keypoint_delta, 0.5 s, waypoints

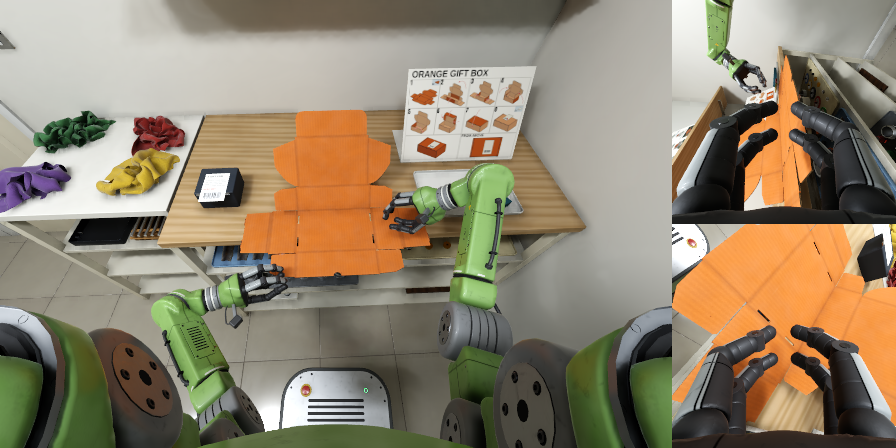R 159 601 426, -63 75 18, -56 -60 57, 15, tips 18 -16 147, 18 15 147, -18 16 147, -18 -16 147. L -147 659 270, 93 10 35, -7 99 -11, 13, tips 18 15 146, 18 -15 147, -18 -15 146, -18 14 147. Base. Head 0 56. Camera 1573, 0 83 56, 100 0 0

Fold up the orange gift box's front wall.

R379510565533521487507520455t500500500i500500500m500500500r500501500 L514594517510494473510485467t500500500i500500500m500500500r500500500 B500500500
